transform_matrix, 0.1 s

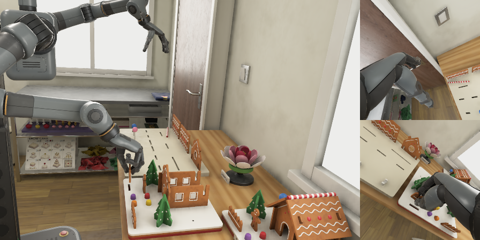R 305 -497 77, 3 -1 -100, 97 -25 3, 2, tips 17 38 123, 24 56 124, 6 56 124, -13 42 56. L 606 36 428, 0 0 -100, -100 0 0, 96, tips 17 13 122, 29 -106 123, 6 -107 125, -18 -107 121. Base. Camera 28 -1312 513, 46 84 -29, 88 -46 8
right matrix: 0.249 0.968 0.035 0.305 0.968 -0.249 -0.006 -0.497 0.003 0.035 -0.999 0.077; gripper: 0.002; thumb: 0.017 0.038 0.123; index: 0.024 0.056 0.124; middle: 0.006 0.056 0.124; ring: -0.013 0.042 0.056
left matrix: 0.000 -1.000 -0.001 0.606 -1.000 0.000 0.000 0.036 0.000 0.001 -1.000 0.428; gripper: 0.096; thumb: 0.017 0.013 0.122; index: 0.029 -0.106 0.123; middle: 0.006 -0.107 0.125; ring: -0.018 -0.107 0.121
base: 0.000 0.000 0.000

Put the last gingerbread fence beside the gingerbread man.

right matrix: 0.249 0.968 0.033 0.305 0.968 -0.249 -0.006 -0.497 0.003 0.033 -0.999 0.064; gripper: 0.000; thumb: 0.019 0.048 0.120; index: 0.024 0.052 0.123; middle: 0.006 0.051 0.122; ring: -0.013 0.041 0.057
left matrix: 0.000 -1.000 0.000 0.606 -1.000 0.000 0.000 0.036 0.000 0.000 -1.000 0.428
